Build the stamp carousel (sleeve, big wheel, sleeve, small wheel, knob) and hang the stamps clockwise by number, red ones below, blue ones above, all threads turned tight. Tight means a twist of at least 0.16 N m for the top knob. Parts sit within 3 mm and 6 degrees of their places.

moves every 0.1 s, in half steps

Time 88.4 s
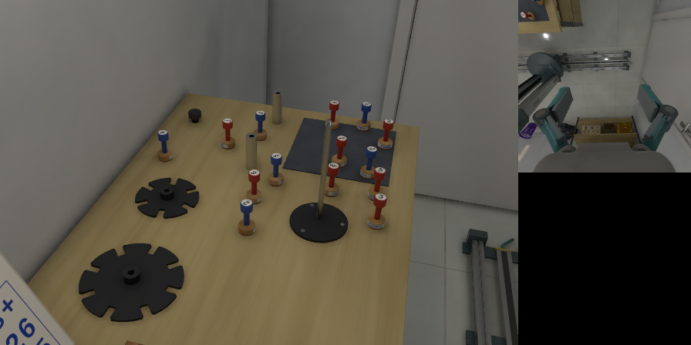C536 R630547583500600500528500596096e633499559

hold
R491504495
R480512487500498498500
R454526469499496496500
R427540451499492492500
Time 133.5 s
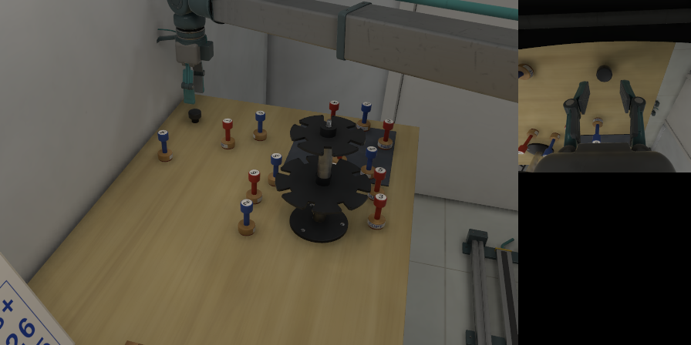C536 R464649535500600500527500596048e482589518

R496556501
R496560501
R498554500
R500540500
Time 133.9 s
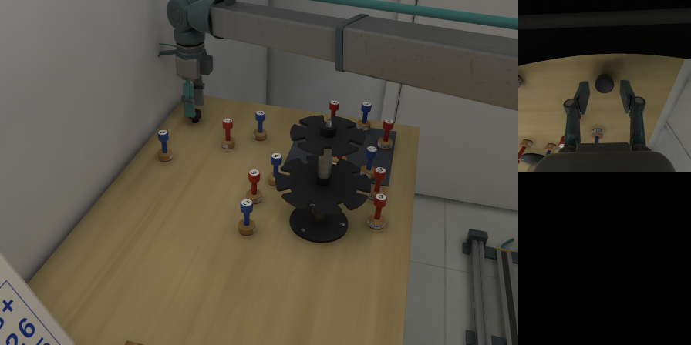C536 R463658535500600500527500596048e481597518

R500526500
R500514500500500500473
R500508500
hold
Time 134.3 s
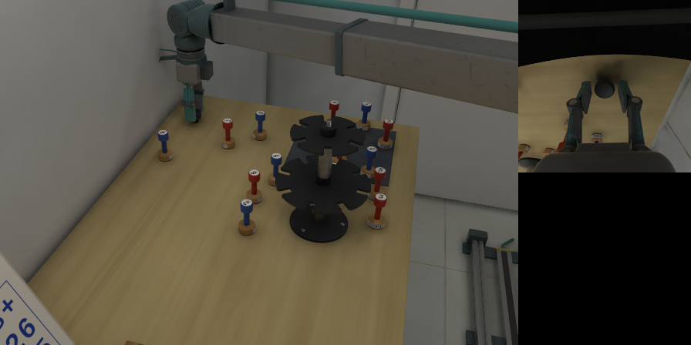C536 R463660535500600500527500596036e481600518

R500504500
hold
hold
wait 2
R502486498
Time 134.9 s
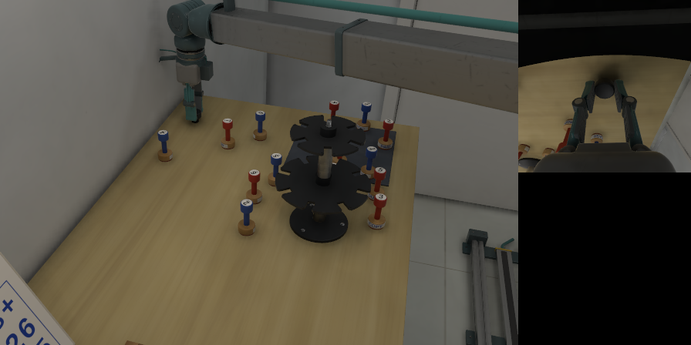C536 R463660535500600500527500596030e481600518

R507470491
R522450470
R539436443
R556430420
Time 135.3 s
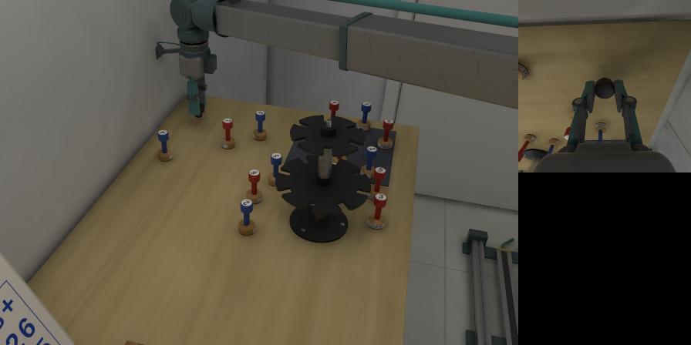C536 R467653530500600500527500596030e484595514

R566428404
R570428397
R570428393
R572426393
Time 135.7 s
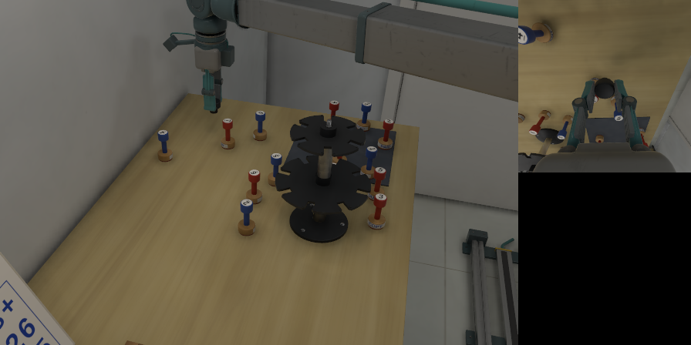C536 R477641514500600500527500596030e495584499

R572428393
R574428395
R574428395
R574428393
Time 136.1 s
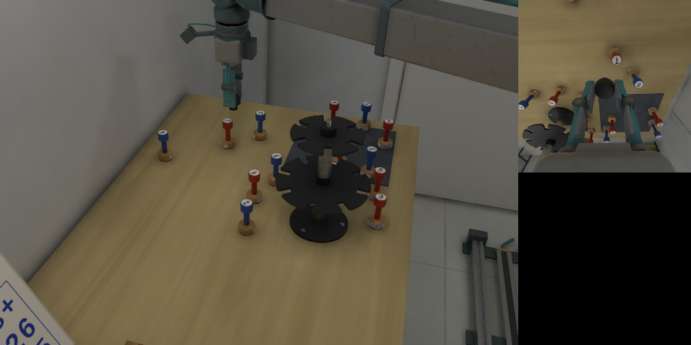C536 R487632500500600500527500596030e507574483

R572426393
R572428393
R572428393
R572428393
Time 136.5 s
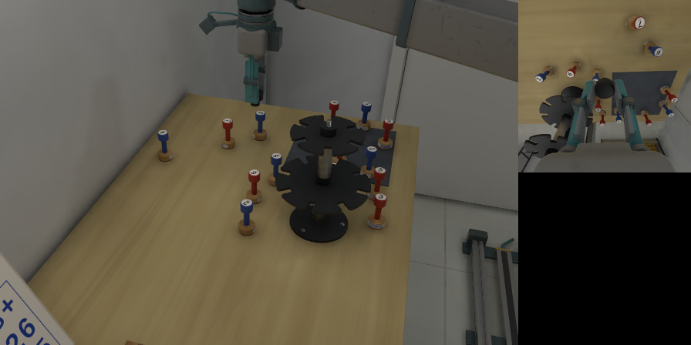C536 R500619481500600500527500596030e519564467

R572428393
R574428393
R574430395
R576432392
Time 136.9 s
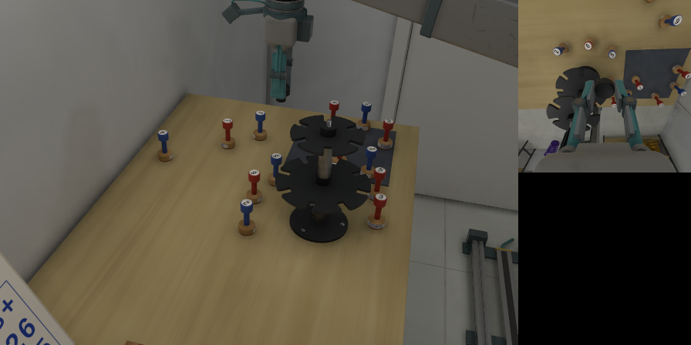C536 R512607464500600500527500596030e530555451

R575440391
R577458390
R578476394
R567496412
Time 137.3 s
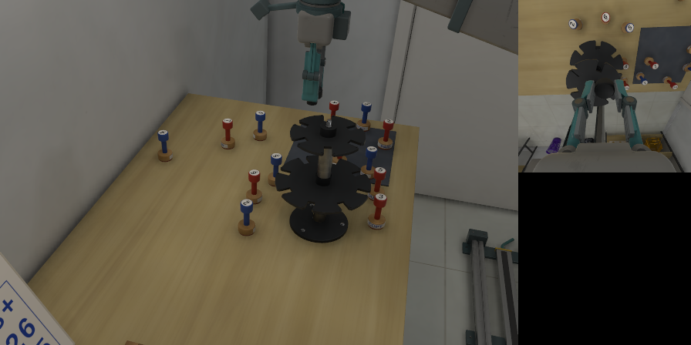C536 R524601448500600500527500596030e543548435

R550504433
R530506461
hold
hold
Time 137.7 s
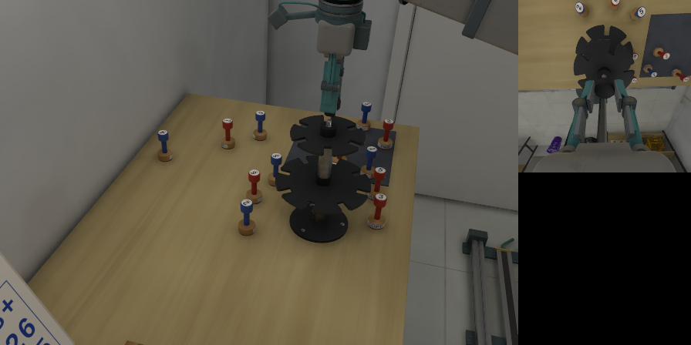C536 R529602441500600500527500596030e549549428

hold
hold
R500506500
R500512500
R500516500
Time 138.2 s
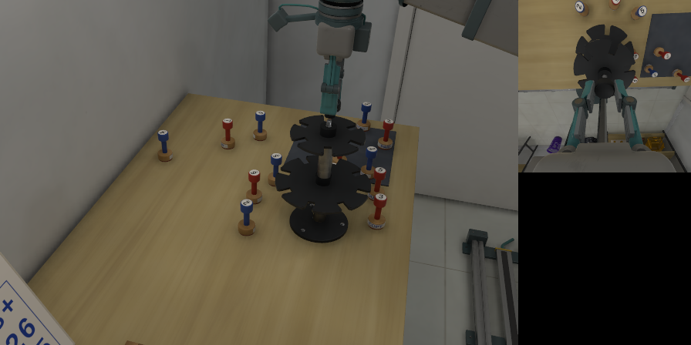C536 R529603441500600500527500596030e550550428

R500518500
R500516500
R500514500
hold
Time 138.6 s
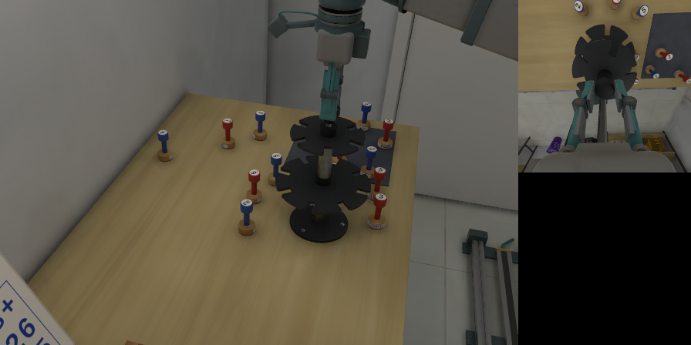C536 R529605441500600500527500596030e550552428

hold
R500502500
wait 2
R500500500500544500500
R500502500500588500500
